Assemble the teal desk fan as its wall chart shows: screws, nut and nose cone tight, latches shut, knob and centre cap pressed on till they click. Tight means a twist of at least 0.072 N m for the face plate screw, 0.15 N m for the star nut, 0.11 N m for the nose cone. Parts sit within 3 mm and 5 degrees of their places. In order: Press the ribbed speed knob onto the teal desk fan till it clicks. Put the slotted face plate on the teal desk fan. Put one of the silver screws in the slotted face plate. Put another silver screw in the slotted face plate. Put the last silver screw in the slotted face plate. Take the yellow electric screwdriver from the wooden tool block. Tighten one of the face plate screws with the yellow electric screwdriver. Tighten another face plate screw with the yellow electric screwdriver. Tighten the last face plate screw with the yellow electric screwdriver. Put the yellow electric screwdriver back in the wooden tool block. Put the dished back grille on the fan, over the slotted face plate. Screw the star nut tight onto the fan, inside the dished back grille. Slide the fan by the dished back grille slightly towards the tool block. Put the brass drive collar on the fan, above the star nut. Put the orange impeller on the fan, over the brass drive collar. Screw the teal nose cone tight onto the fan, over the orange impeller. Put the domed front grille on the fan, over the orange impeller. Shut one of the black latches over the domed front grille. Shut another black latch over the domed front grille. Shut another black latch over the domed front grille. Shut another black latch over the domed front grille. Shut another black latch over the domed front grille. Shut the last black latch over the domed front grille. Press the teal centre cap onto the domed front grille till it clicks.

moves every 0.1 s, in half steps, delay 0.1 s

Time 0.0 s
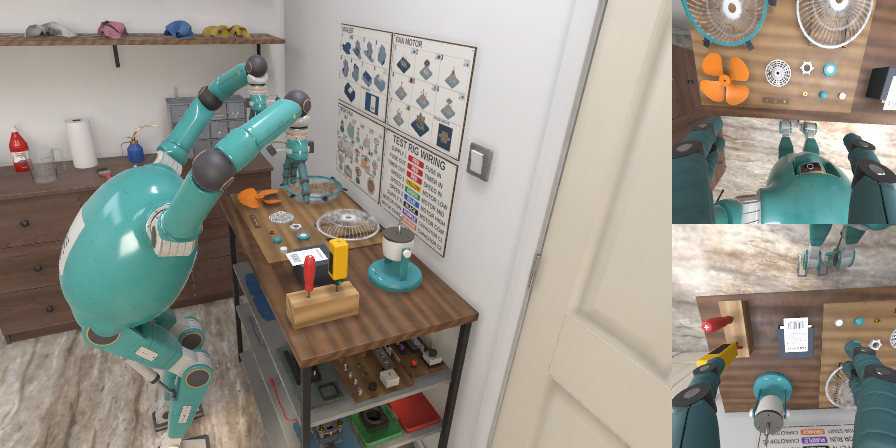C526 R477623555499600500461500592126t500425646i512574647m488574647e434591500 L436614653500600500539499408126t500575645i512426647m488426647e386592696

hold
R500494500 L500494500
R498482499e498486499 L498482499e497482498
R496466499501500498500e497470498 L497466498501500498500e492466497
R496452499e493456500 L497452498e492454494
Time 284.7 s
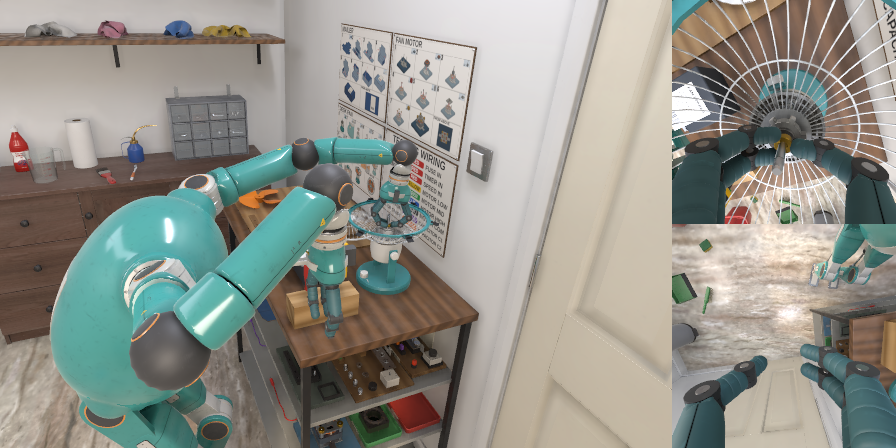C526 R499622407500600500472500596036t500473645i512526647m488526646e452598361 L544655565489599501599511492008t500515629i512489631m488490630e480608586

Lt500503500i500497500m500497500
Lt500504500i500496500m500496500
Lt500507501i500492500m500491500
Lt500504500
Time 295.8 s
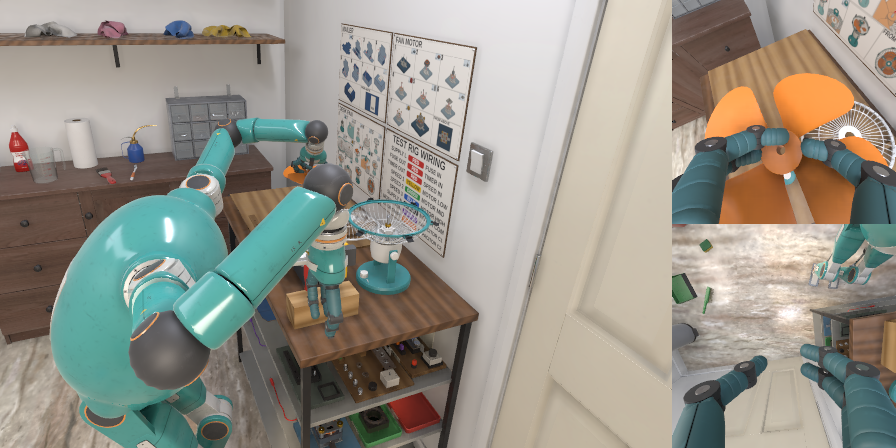C526 R499622407500600500472500596036t500473645i512526647m488526646e452597361 L486640638491580560599516494023t500525630i512497628m488472631e422604624

L555488435500498500500e567470476
L560488427e574464468
L565492420e579466462
L568494417e582468454
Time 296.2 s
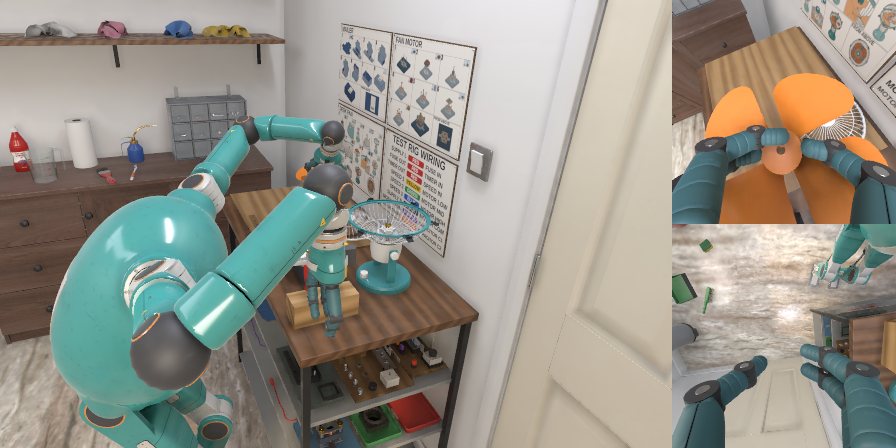C526 R499621407500600500472500596036t500473645i512526647m488526646e452597361 L498638623490579560599516495023t500525630i512497628m488472631e438598617

L569494415e581466445
L569494415e576458435
L568494417e570452424
L568494417e565450414
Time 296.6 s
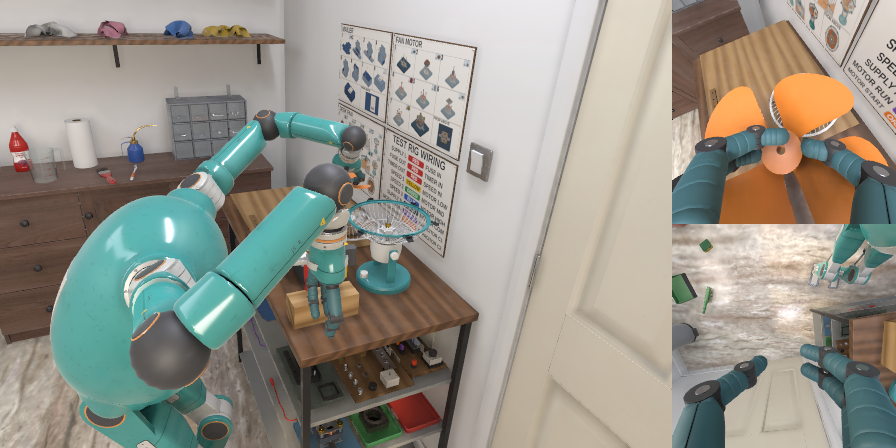C526 R499621407500600500472500596036t500473645i512526647m488526646e452598361 L513637604490579560599516496023t500525630i512497628m488472631e455589603

L568492417e565460407
L568490417499500497500e563480413
L567494419e561494412
L567496421e558498404
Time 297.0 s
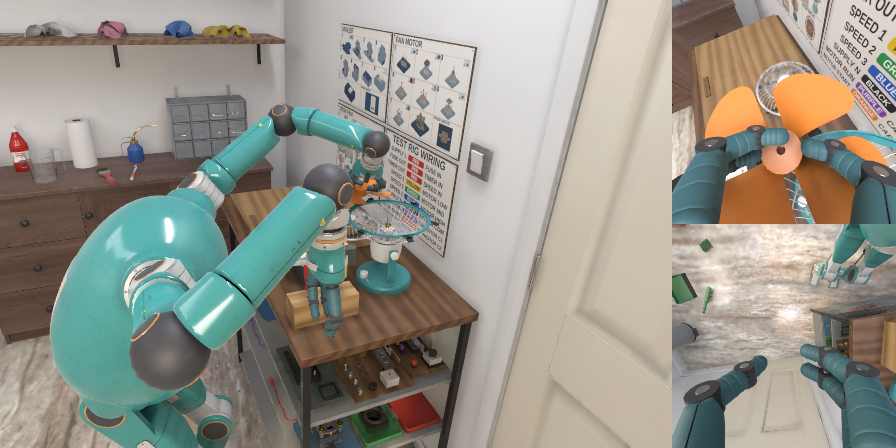C526 R499622407500600500472500596036t500473645i512526647m488526646e452598361 L527635586490580559599516496023t500525630i512497628m488472631e469584584

L560496427500500500500e552506409
L551496434
L542502447501500498500
L531512463
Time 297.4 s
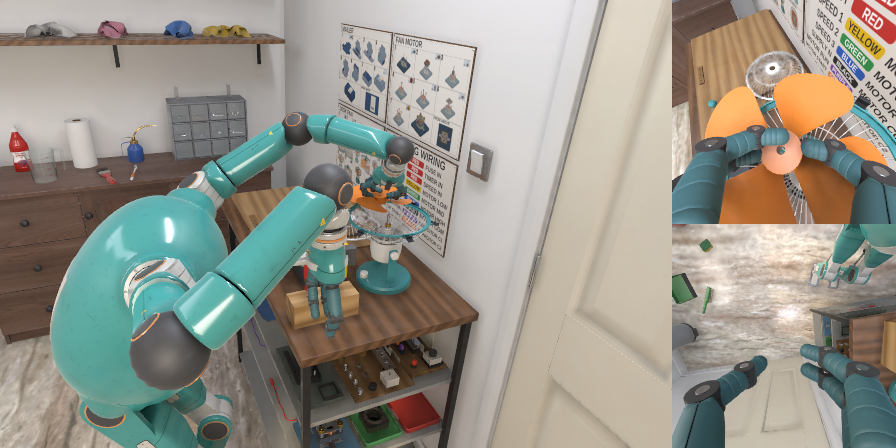C526 R499621407500600500472500596036t500473645i512526647m488526646e452597361 L540634571489580559599516496023t500525630i512497628m488472631e479587566

L519512477
L509506488
L503502497
hold
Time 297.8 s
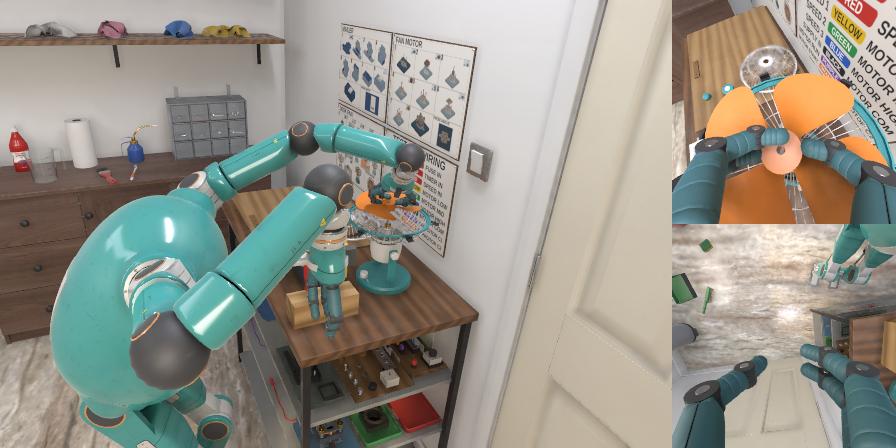C526 R499622407500600500472500596036t500473645i512526647m488526646e452597361 L543636567490580560599515497023t500525630i512497628m488472631e481589562

hold
L502508501501500503500
L506516502504500506500
L506518502
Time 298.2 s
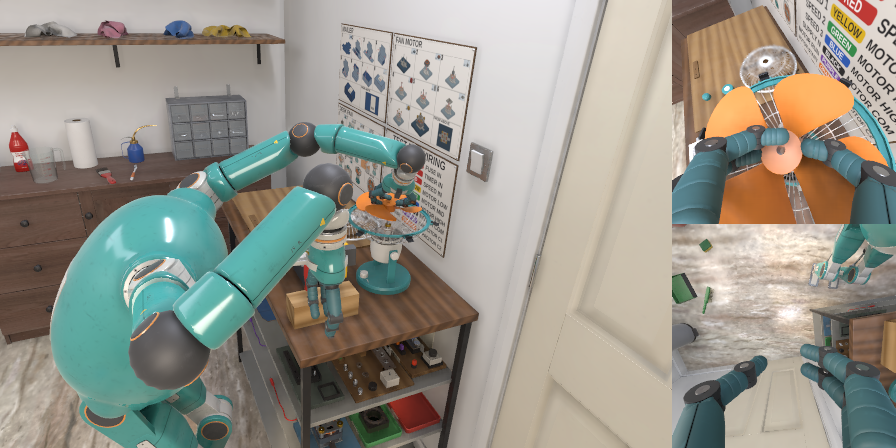C526 R499622407500600500472500596036t500473645i512526647m488526646e452597361 L544638567488579561598517497023t500525630i512497628m488472631e482590561

L502514501
hold
L500502500
hold
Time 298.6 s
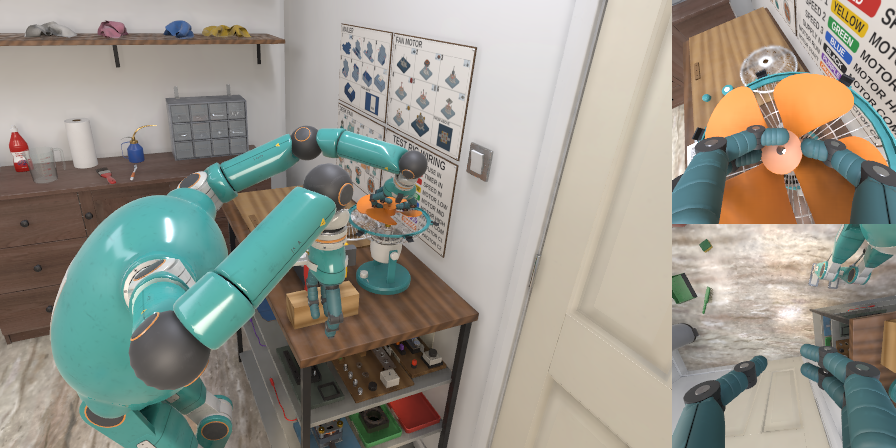C526 R499621407500600500472500596036t500473645i512526647m488526646e452597361 L544640567488578561598518497023t500525630i512497628m488472631e483591561

hold
L500504500
L500506500
L500508500
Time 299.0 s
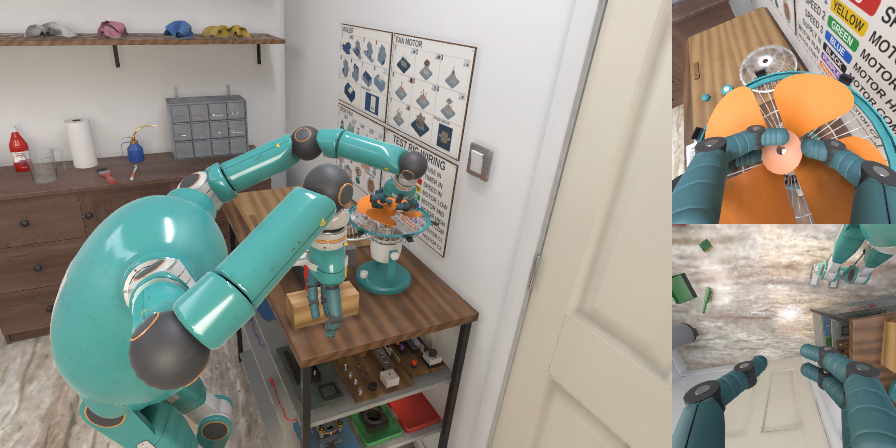C526 R499622407500600500472500596036t500473645i512526647m488526646e452597361 L544641567488578561598518497023t500525630i512497628m488472631e483592561

L501508498
hold
hold
hold
L500504500
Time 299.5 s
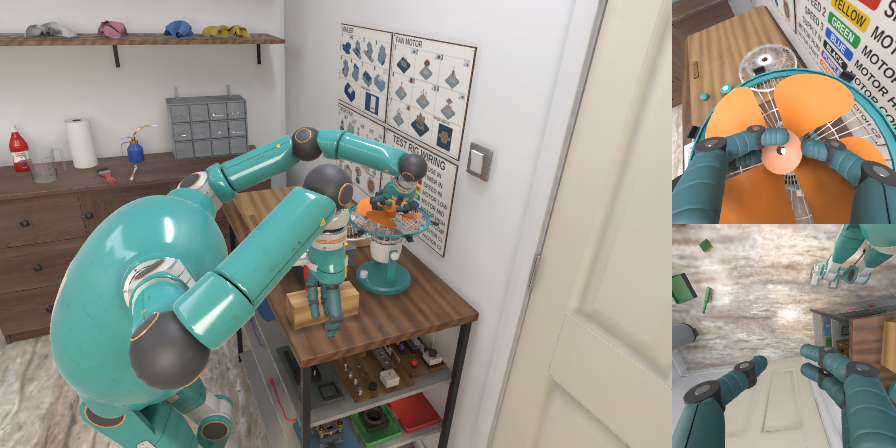C526 R499622407500600500472500596036t500473645i512526647m488526646e452597361 L544642567488578561598518497023t500525630i512497628m488472631e483592561

L500510500
L500514500
L499512502
hold
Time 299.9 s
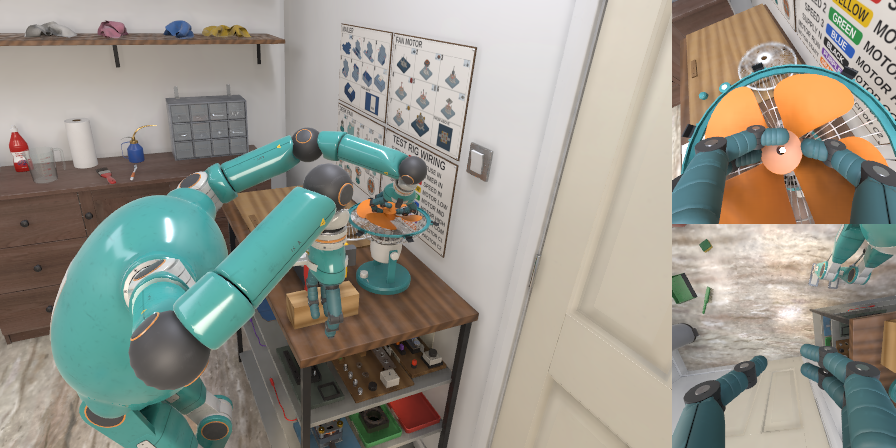C526 R499622407500600500472500596036t500473645i512526647m488526646e452597361 L544644567488578561598518497023t500525630i512497628m488472631e483593562

hold
hold
L501502498
L501506498
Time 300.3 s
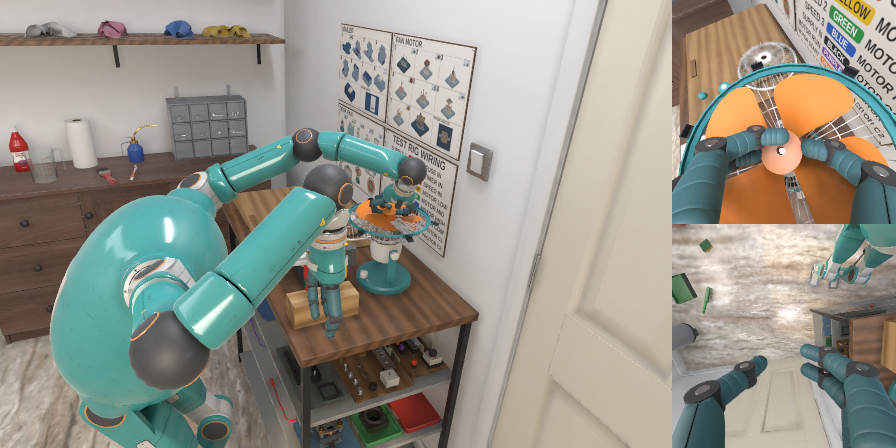C526 R499622407500600500472500596036t500473645i512526647m488526646e452597361 L544644567488578561598518497023t500525630i512497628m488472631e484593562

L500510500
L500510500
L500510500
L500510500
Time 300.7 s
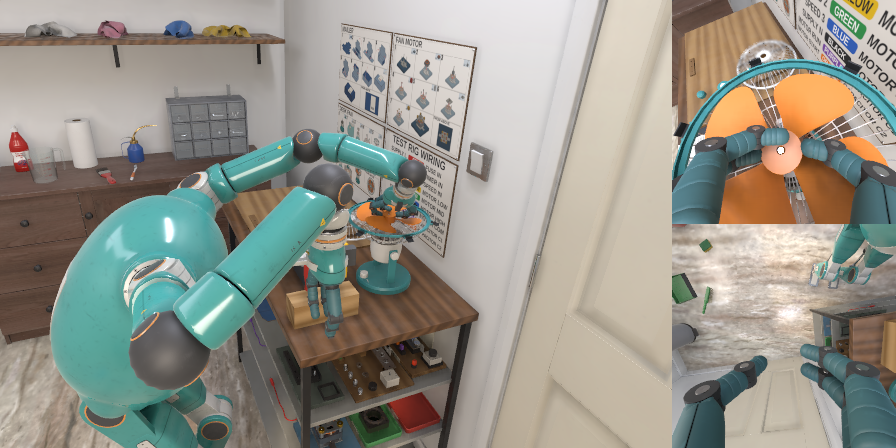C526 R499622407500600500472500596036t500473645i512526647m488526646e452597361 L544647567488578561598518497023t500525630i512497628m488472631e484594562

L500510500
L500510500
L500508500
L500504500
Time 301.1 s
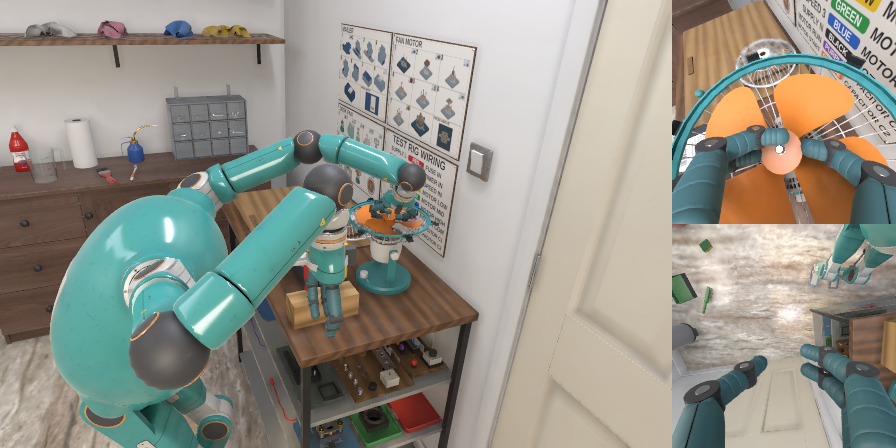C526 R499622407500600500472500596036t500473645i512526647m488526646e452597361 L544649567488578561598518497023t500525630i512497628m488472631e484595562

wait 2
L500502500t500497499m500505499
Lt500501500m500501500
Lt500502500i500498500m500499500
Lt500503500i500497500m500497500
Lt500504500i500495500m500496500
Lt500507500i500486501m500492506
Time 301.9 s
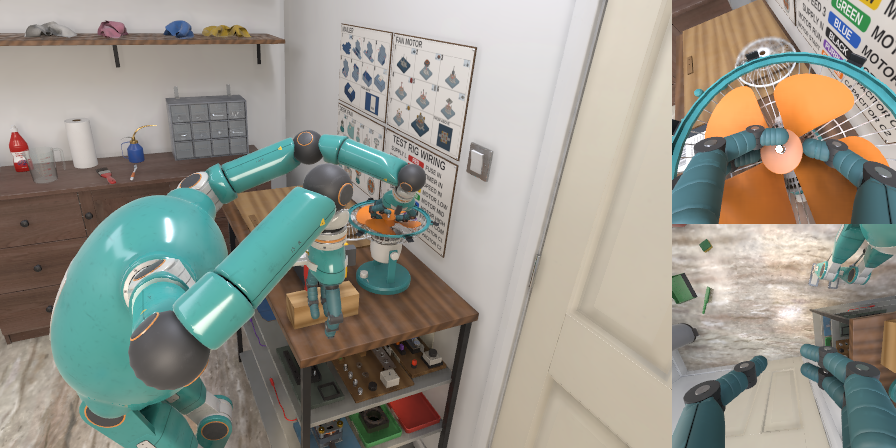C526 R499622407500600500472500596036t500473645i512526647m488526646e452597361 L544649567488578561598518497028t500527630i512495628m488469631e484595562

Li500479501m500494507
Lt500503501i500481502m500497504
Lt500501500i500485501m500502497
Lt500499500i500492501m500503496
